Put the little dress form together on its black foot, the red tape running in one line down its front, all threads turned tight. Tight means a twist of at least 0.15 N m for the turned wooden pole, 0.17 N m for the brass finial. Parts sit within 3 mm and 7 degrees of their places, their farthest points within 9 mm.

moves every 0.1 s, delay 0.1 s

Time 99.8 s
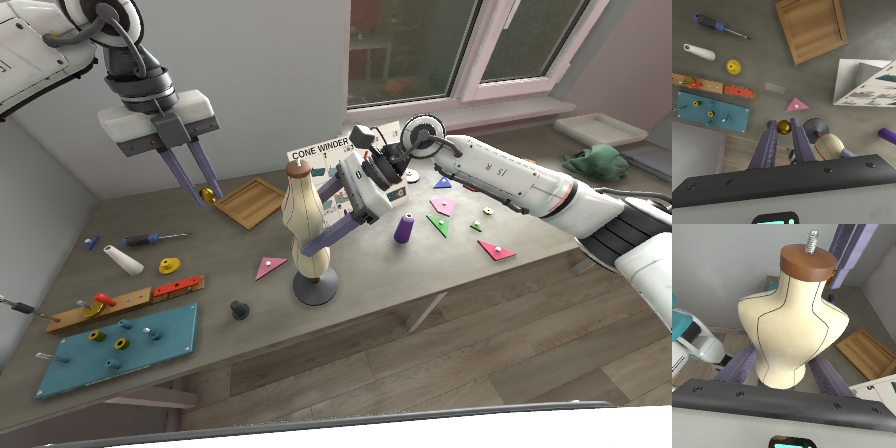C548 R482585321426564483477500597086e596556295 L440571333500600500576500565023e388525282

L540467491500492499500e523462506
L540466491500492499500e526465505
L540467491500492500500e530467505
L540467492500492500500e532472505
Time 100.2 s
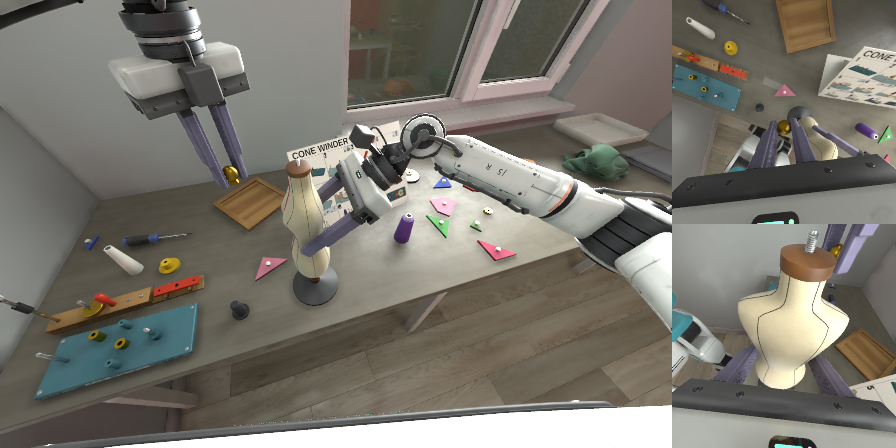C548 R482585321426564483477500597086e596556295 L457556328501600500567500574023e399507284

L541467491500492499500e533472502
L541469491500493499500e535471499
L539473491500494500500e535476499
L531487493500496500500
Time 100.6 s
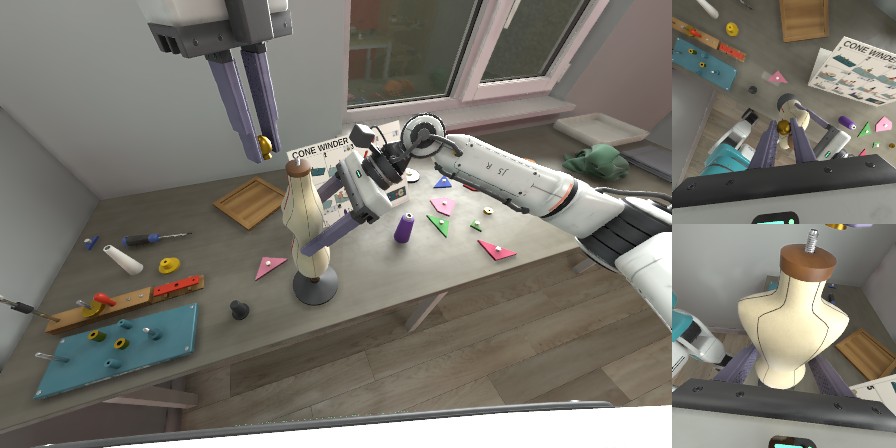C548 R482585321426565483477500597086e596556295 L475542324500600500557500582023e414494285

L520502496500498499500
L509506499500499499500
L503504500
L500503500
